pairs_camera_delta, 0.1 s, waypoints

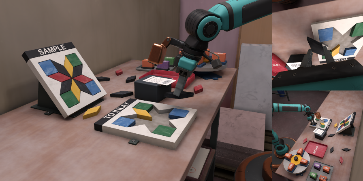R 146 -2 821, -24 87 44, -40 32 -86, 37. Camera 367, -3 -94 -34

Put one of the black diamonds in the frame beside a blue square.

position x=-27 y=+17 z=-32 rotation rx=-0.2 ry=+1.9 rz=+0.9 grip=-9
